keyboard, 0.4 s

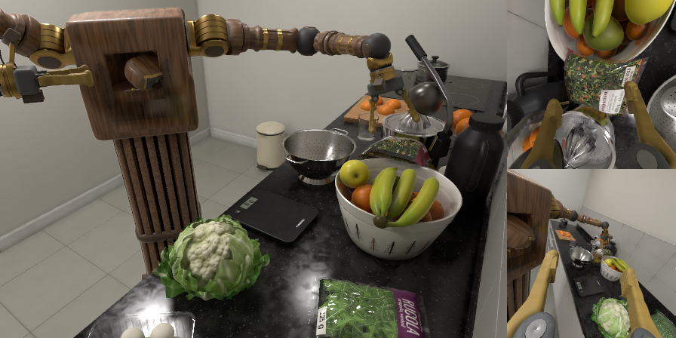R -367 180 733, 89 7 45, 46 -9 -88, 100. L 374 375 881, 25 91 -34, -94 31 14, 100. Camera 621, -2 50 87, 100 3 0

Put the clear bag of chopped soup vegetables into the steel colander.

L> d5 f43 s6
